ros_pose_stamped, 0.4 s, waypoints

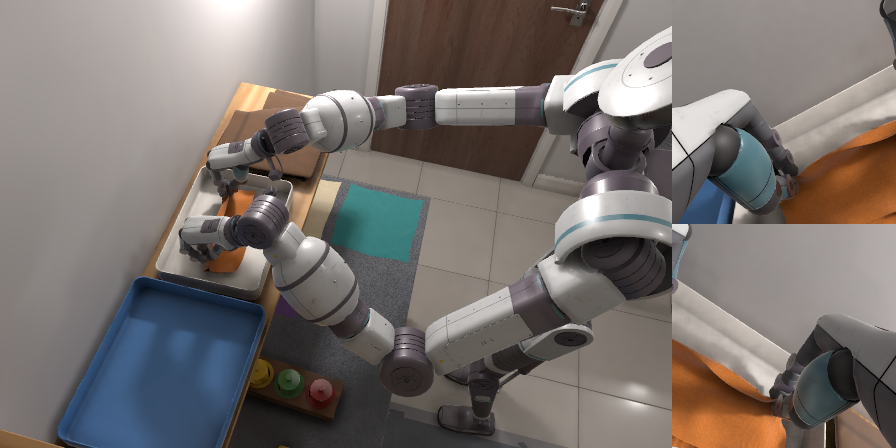R 853 74 388, 19 6 -98, 98 10 20, 0, tips 20 44 154, 31 58 153, 5 57 153. L 836 264 389, 20 -1 -98, -98 -10 -20, 0, tips 22 -40 152, 30 -56 153, 6 -55 151. Base. Camera 420 898 1522, 10 -57 -82, -97 -23 4
right_pose: {position: {x: 0.8534, y: 0.0742, z: 0.3880}, orientation: {x: 0.666, y: 0.739, z: 0.086, w: 0.052}}
right_gripper: {position: 0.0000}
right_thumb: {thumb_x: 0.0198, thumb_y: 0.0441, thumb_z: 0.1538}
right_index: {index_x: 0.0311, index_y: 0.0580, index_z: 0.1534}
right_middle: {middle_x: 0.0047, middle_y: 0.0566, middle_z: 0.1525}
left_pose: {position: {x: 0.8361, y: 0.2637, z: 0.3893}, orientation: {x: -0.738, y: 0.668, z: -0.078, w: 0.061}}
left_gripper: {position: 0.0000}
left_thumb: {thumb_x: 0.0216, thumb_y: -0.0395, thumb_z: 0.1520}
left_index: {index_x: 0.0302, index_y: -0.0563, index_z: 0.1528}
left_middle: {middle_x: 0.0065, middle_y: -0.0554, middle_z: 0.1512}
base: {forward: 0.0000, left: 0.0000, turn_left: 0.000}

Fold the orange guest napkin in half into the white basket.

right_pose: {position: {x: 0.8577, y: 0.0746, z: 0.3768}, orientation: {x: 0.666, y: 0.739, z: 0.088, w: 0.053}}
right_thumb: {thumb_x: 0.0248, thumb_y: 0.0781, thumb_z: 0.1399}
right_index: {index_x: 0.0279, index_y: 0.0402, index_z: 0.1451}
right_middle: {middle_x: 0.0066, middle_y: 0.0499, middle_z: 0.1490}
left_pose: {position: {x: 0.8407, y: 0.2635, z: 0.3787}, orientation: {x: -0.738, y: 0.667, z: -0.080, w: 0.063}}
left_thumb: {thumb_x: 0.0242, thumb_y: -0.0655, thumb_z: 0.1427}
left_index: {index_x: 0.0281, index_y: -0.0404, index_z: 0.1448}
left_middle: {middle_x: 0.0069, middle_y: -0.0513, middle_z: 0.1491}
base: {forward: 0.0000, left: -0.0001, turn_left: 0.000}
